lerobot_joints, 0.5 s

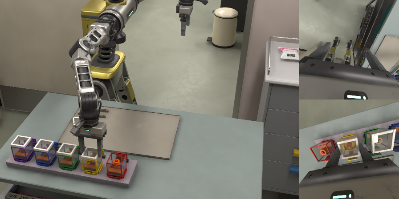R joints 1 100 -39 36 -56 72 29, 185 -797 115, 0 -11 -99, -100 0 0, 57. L joints 121 3 -95 78 -59 94 -106, 400 -53 307, 0 0 -100, 0 -100 0, 110. Torso joints 458. Base. Camera 676 -1867 1123, -20 80 -56, 97 24 0
{"right_j1.pos": 1.1, "right_j2.pos": 100.1, "right_j3.pos": -39.0, "right_j4.pos": 36.0, "right_j5.pos": -55.6, "right_j6.pos": 72.3, "right_j7.pos": 29.0, "right_grip.pos": 52, "left_j1.pos": 121.2, "left_j2.pos": 3.1, "left_j3.pos": -94.6, "left_j4.pos": 77.6, "left_j5.pos": -59.0, "left_j6.pos": 94.1, "left_j7.pos": -105.6, "left_grip.pos": 100, "t1.pos": 457.7, "forward.pos": 0.0, "left.pos": 0.0, "turn_left.pos": 0.0}

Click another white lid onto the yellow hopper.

{"right_j1.pos": -1.9, "right_j2.pos": 96.4, "right_j3.pos": -32.0, "right_j4.pos": 33.1, "right_j5.pos": -60.3, "right_j6.pos": 72.7, "right_j7.pos": 28.7, "right_grip.pos": 43, "left_j1.pos": 121.2, "left_j2.pos": 2.3, "left_j3.pos": -94.7, "left_j4.pos": 76.7, "left_j5.pos": -59.0, "left_j6.pos": 94.3, "left_j7.pos": -105.8, "left_grip.pos": 100, "t1.pos": 457.3, "forward.pos": 0.0, "left.pos": 0.0, "turn_left.pos": 0.0}
